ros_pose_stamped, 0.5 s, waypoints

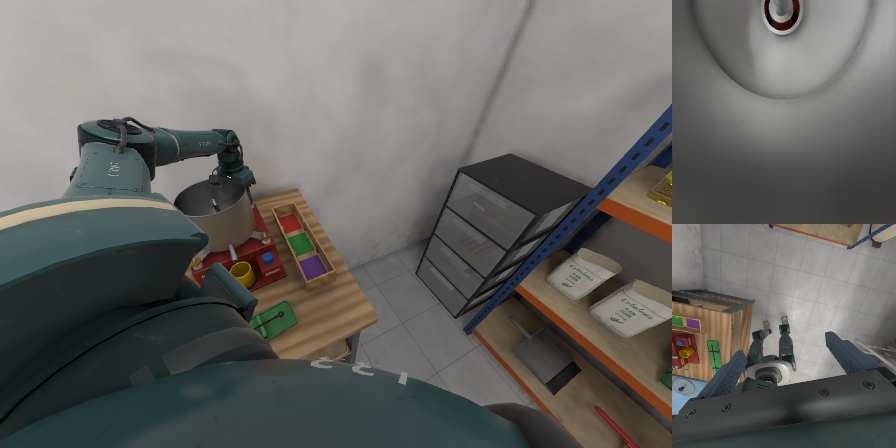R 368 -193 1387, 0 0 -100, 0 -100 0, 110. L 371 687 959, 0 0 -100, -20 98 0, 31. Base. Head 39 43. Camera 92 52 1422, 57 47 -68, 63 -77 0
right_pose: {position: {x: 0.3681, y: -0.1928, z: 1.3872}, orientation: {x: -1.000, y: 0.000, z: 0.000, w: 0.000}}
right_gripper: {position: 0.1100}
left_pose: {position: {x: 0.3712, y: 0.6867, z: 0.9585}, orientation: {x: -0.100, y: 0.995, z: 0.001, w: 0.000}}
left_gripper: {position: 0.0312}
base: {forward: 0.0000, left: 0.0000, turn_left: 0.000}
head: {pan: 0.687, tilt: 0.747}

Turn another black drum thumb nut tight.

right_pose: {position: {x: 0.3695, y: -0.1926, z: 1.3868}, orientation: {x: -1.000, y: 0.000, z: 0.000, w: 0.000}}
left_pose: {position: {x: 0.3871, y: 0.6904, z: 0.9575}, orientation: {x: -0.099, y: 0.995, z: 0.001, w: -0.002}}
base: {forward: -0.0001, left: 0.0002, turn_left: 0.000}
head: {pan: 0.688, tilt: 0.747}
